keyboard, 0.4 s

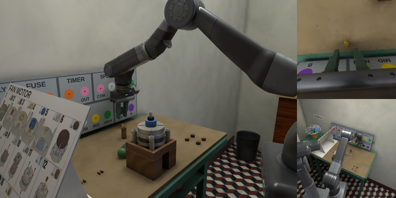R -128 307 926, -9 99 8, -65 0 -76, 32. Base. Camera 381, 0 24 97, 100 1 0

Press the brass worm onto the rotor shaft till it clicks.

> d1 f25 s1
